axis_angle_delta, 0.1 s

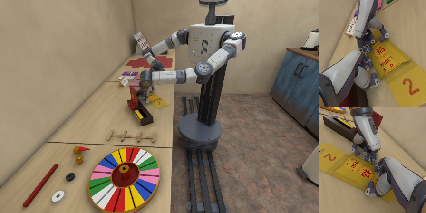R 537 -124 5, 11 20 -97, 99 -12 9, 22, tips 16 22 105, 17 73 108, 6 43 74, -10 40 66, -22 39 60. L 608 -65 1, 1 6 -100, 22 97 6, 12, tips 17 -28 106, 17 -66 108, 6 -44 75, -10 -40 66, -22 -39 59. Base. Camera 1094 689 525, -53 -65 -54, -76 65 -4

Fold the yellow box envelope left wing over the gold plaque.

right position: 0.2 -0.1 -1.4; rotation: -0.63 -0.50 -0.59 0.4; gripper: 2.2; thumb: 0.1 -0.1 0.4; index: 0.0 0.0 0.0; middle: 0.0 0.0 0.0; ring: 0.0 0.0 -0.1; little: 0.0 0.0 0.0
left position: -0.2 0.1 -0.3; rotation: 0.58 0.45 0.68 0.1; gripper: 1.3; thumb: 0.0 0.0 0.1; index: 0.0 0.1 0.0; middle: 0.0 0.0 0.0; ring: 0.0 0.0 0.0; little: 0.0 0.0 0.0
